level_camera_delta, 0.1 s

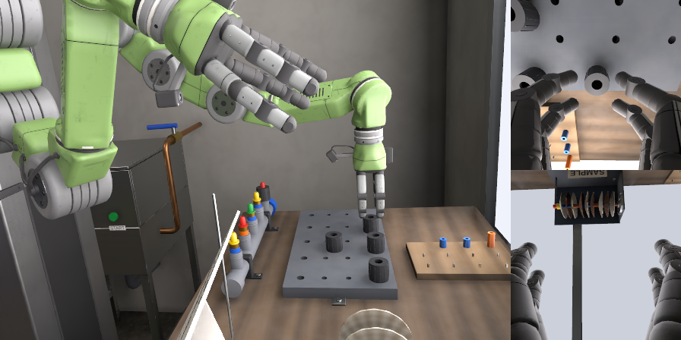R 43 41 433, 80 57 -17, 20 0 98, 126, tips 18 -74 147, 18 74 147, -18 74 147, -18 -74 147. L 222 350 884, -1 100 0, 21 0 98, 41, tips 18 29 147, 18 -28 147, -18 -29 147, -18 28 146. Base. Camera 409, -3 26 97, 99 10 0

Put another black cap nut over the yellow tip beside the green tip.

R500500500i500500500m500500500 L501501501500498500501t500500500i500500500m500499500r500500500
